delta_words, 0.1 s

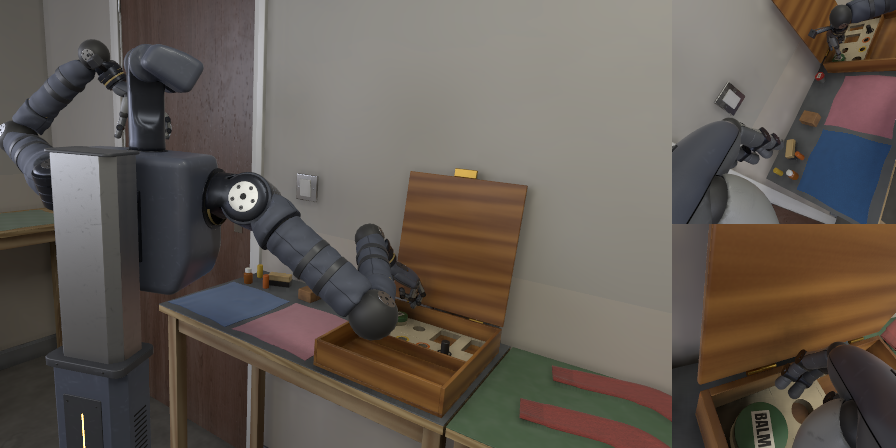R 198 482 1241, -2 98 21, 99 0 10, 59, tips 15 10 125, 24 84 125, 6 83 125, -10 41 65, -21 39 59. L -502 81 1306, 4 100 -2, -97 3 -26, 96, tips 15 12 123, 21 -106 124, 4 -106 125, -13 -107 122, -28 -104 102. Base. Camera 564, 1 22 98, 100 -6 0

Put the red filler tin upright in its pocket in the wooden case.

R left 4 up 20 tipnear 1 ccw 3 tipright 1 open 1t500500500i500500500m500500500r500500500l500500500 L right 0
